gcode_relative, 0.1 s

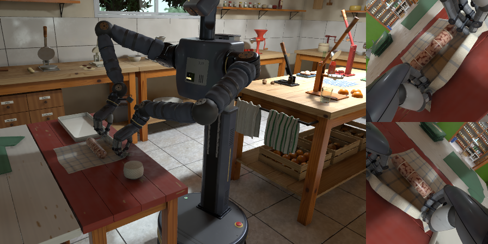R 427 -296 45, 2 0 -100, 100 -3 2, 0, tips 16 45 121, 21 57 125, 4 54 123, -12 52 122, -28 54 110. L 455 -132 13, 2 -1 -100, -89 46 -2, 0, tips 17 -45 120, 21 -58 124, 4 -59 123, -13 -59 122, -27 -61 109. Base. Camera 1181 794 588, -73 -59 -35, -64 77 2

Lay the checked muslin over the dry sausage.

T2 G91 G1 X1.5 Y0.3 Z4.5
T2 M100 (middle) 0.0 1.5 0.2
T2 M100 (ring) 0.0 1.5 0.0
T2 M100 (little) 0.0 1.6 0.0
